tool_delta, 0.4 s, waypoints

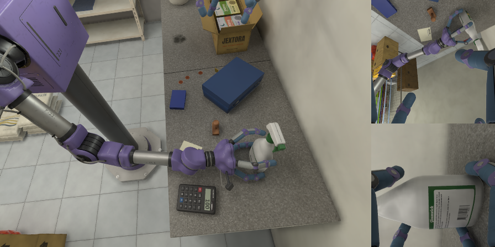R 220 725 272, 99 7 10, -12 71 69, 150, tips 0 -82 180, 90 -2 179, -3 88 179, -79 0 180. L 87 360 584, -20 78 -60, 94 32 10, 113, tips 0 66 179, 144 0 160, 0 -66 179, -144 0 159. Camera 803, -8 86 50, 100 9 0

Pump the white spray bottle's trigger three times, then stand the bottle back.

R496496499500500500540t500476499i518503499m503518499r475500499 L500500500500500500499t500500500i502500498m500500500r497500497
